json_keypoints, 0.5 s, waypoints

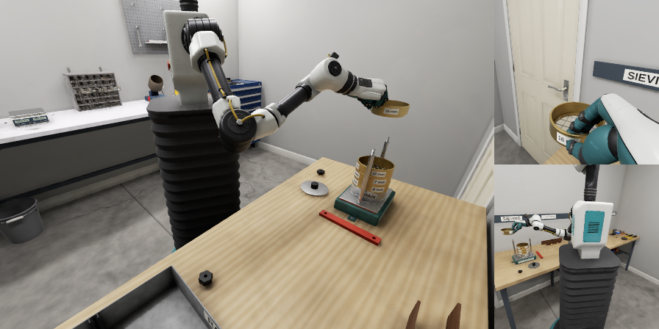R 532 -381 333, 61 28 -74, 71 -61 35, 0, tips 15 37 124, 23 51 126, 6 51 125, -10 43 56, -22 42 51. Base. Camera -82 -977 484, 25 86 -45, 96 -28 0
{"arm": {"points": [458.7, -415.0, 421.5, 524.8, -374.8, 329.3, 539.1, -387.0, 336.3], "thumb": [14.7, 37.4, 123.9], "index": [23.0, 51.5, 125.8], "middle": [5.5, 51.4, 124.8], "ring": [-9.8, 42.8, 55.8], "little": [-21.8, 41.7, 50.6]}, "base": [0.0, 0.0, 0.000]}

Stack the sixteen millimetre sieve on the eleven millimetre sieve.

{"arm": {"points": [372.6, -407.0, 347.3, 444.9, -382.0, 254.3, 456.2, -397.7, 261.1], "thumb": [15.8, 56.4, 116.0], "index": [20.5, 40.0, 121.0], "middle": [5.3, 46.1, 122.2], "ring": [-9.9, 43.0, 55.7], "little": [-21.4, 41.7, 50.6]}, "base": [0.6, 0.1, 0.000]}
